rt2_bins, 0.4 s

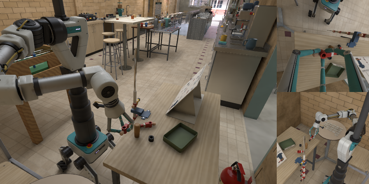R 511 -126 132, -1 33 -94, 21 92 32, 21, tips 0 -16 198, 13 8 198, -18 10 199. Base. Camera 871 -548 661, -48 72 -50, 83 56 2

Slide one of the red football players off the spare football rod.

0 129 126 74 128 128 128 246 128 131 126 122 126 126 133 127 125 128 128 128
